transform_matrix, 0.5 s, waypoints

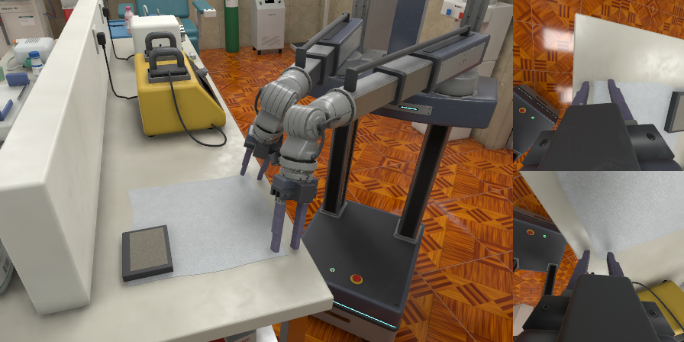R 583 -210 22, -13 -33 -94, 38 -89 26, 32. L 772 -30 23, 36 5 -93, 79 -55 27, 36. Camera 1272 172 552, -73 -39 -55, -48 88 1
right matrix: 0.918 0.377 -0.126 0.583 0.320 -0.889 -0.328 -0.210 -0.236 0.261 -0.936 0.022; gripper: 0.032
left matrix: 0.498 0.790 0.358 0.772 0.833 -0.550 0.055 -0.030 0.240 0.271 -0.932 0.023; gripper: 0.036

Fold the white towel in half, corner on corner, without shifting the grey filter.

right matrix: 0.914 0.347 -0.208 0.585 0.320 -0.935 -0.155 -0.213 -0.248 0.075 -0.966 0.016
left matrix: 0.496 0.847 0.193 0.774 0.831 -0.527 0.178 -0.032 0.253 0.072 -0.965 0.016
